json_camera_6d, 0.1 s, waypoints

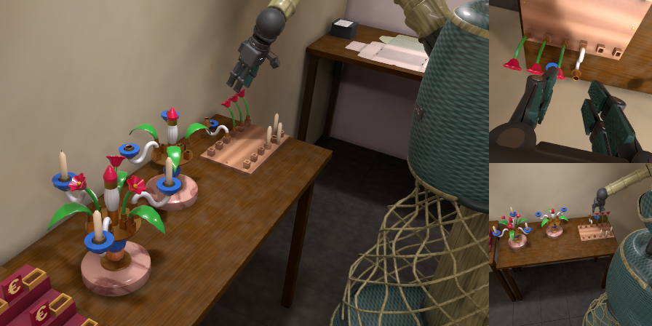R -16 -265 1668, -40 65 64, -54 39 -74, 46. Base. Camera 885, 8 -85 -53
{"arm": {"position": [-0.016, -0.265, 1.668], "rotation": [0.736, 0.648, -0.196, -0.545, 0.395, -0.740], "gripper": 0.046}, "base": [0.000, 0.000, 0.000]}

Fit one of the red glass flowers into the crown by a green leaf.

{"arm": {"position": [-0.024, -0.255, 1.721], "rotation": [0.763, 0.639, -0.102, -0.465, 0.431, -0.773], "gripper": 0.046}, "base": [0.000, 0.000, -0.001]}
